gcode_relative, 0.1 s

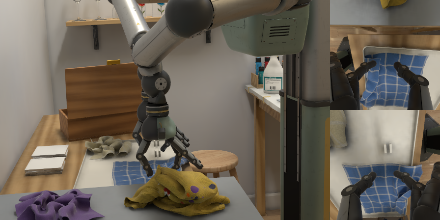R 377 -56 53, 1 1 -100, -98 18 -1, 40, tips 0 -29 145, 23 103 129, 0 28 147, -23 101 130. L 402 166 54, 1 6 -100, 98 -19 0, 40, tips 0 30 145, 23 -103 129, 0 -28 147, -23 -101 130. Base. Camera 666 1471 511, -21 -95 -22, -97 22 -5

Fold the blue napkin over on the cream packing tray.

T1 G91 G1 X0.0 Y-0.1 Z-5.2 A0.0 B0.0 C0.0 S39.4
T2 G91 G1 X0.7 Y0.6 Z-5.1 A1.2 B-0.4 C-0.5 S40.6
